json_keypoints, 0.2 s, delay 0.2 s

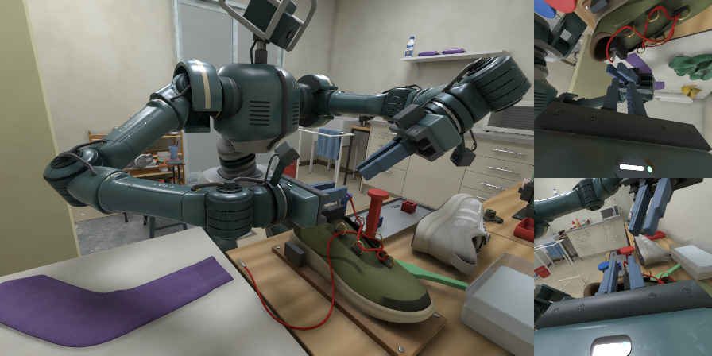R 442 -100 969, 3 100 -2, 100 -3 0, 18. L 485 -76 1016, -50 -55 -67, 74 -67 0, 16. Base. Camera 722 -453 1129, -77 55 -31, 57 82 5
{"right": {"points": [438.8, -220.3, 971.6, 423.2, -99.8, 969.4, 461.6, -100.9, 969.4]}, "left": {"points": [544.4, -10.9, 1097.4, 497.9, -88.3, 1016.4, 471.6, -64.3, 1016.5]}, "base": [0.0, 0.0, 0.000]}

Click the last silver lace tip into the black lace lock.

{"right": {"points": [418.0, -248.2, 990.9, 410.9, -126.7, 977.4, 458.5, -134.1, 972.5]}, "left": {"points": [544.5, -10.9, 1097.1, 497.9, -88.2, 1016.1, 471.7, -64.3, 1016.1]}, "base": [-0.1, 0.0, 0.000]}
